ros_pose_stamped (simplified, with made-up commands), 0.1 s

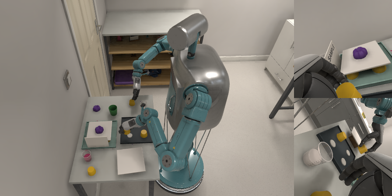R 355 -192 81, 31 10 -95, -3 99 10, 57, tips 15 11 125, 22 83 126, 4 83 125. L 404 118 91, 21 -28 -94, -93 -37 -10, 34, tips 15 -21 124, 21 -70 125, 4 -69 125. Base. Camera 311 892 1118, -3 -71 -70, -100 5 -1
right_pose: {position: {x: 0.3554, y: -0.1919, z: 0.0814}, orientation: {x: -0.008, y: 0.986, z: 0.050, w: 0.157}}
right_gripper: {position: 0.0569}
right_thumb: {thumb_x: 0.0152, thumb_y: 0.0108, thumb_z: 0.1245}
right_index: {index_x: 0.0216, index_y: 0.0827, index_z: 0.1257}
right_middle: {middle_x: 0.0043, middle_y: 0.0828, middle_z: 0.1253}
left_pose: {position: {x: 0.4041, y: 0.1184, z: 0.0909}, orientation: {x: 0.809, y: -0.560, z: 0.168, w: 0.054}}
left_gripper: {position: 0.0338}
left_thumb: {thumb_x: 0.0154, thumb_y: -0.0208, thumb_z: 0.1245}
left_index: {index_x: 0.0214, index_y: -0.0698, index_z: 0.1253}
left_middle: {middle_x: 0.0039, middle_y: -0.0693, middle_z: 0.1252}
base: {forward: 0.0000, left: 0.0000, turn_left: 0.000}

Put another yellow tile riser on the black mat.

right_pose: {position: {x: 0.3555, y: -0.1918, z: 0.0815}, orientation: {x: -0.008, y: 0.986, z: 0.050, w: 0.156}}
right_gripper: {position: 0.0572}
right_thumb: {thumb_x: 0.0153, thumb_y: 0.0111, thumb_z: 0.1245}
right_index: {index_x: 0.0216, index_y: 0.0829, index_z: 0.1257}
right_middle: {middle_x: 0.0043, middle_y: 0.0830, middle_z: 0.1253}
left_pose: {position: {x: 0.3912, y: 0.1068, z: 0.0620}, orientation: {x: 0.792, y: -0.585, z: 0.166, w: 0.060}}
left_gripper: {position: 0.0191}
left_thumb: {thumb_x: 0.0163, thumb_y: -0.0315, thumb_z: 0.1226}
left_index: {index_x: 0.0205, index_y: -0.0631, index_z: 0.1244}
left_middle: {middle_x: 0.0040, middle_y: -0.0657, middle_z: 0.1243}
base: {forward: -0.0001, left: 0.0001, turn_left: 0.000}
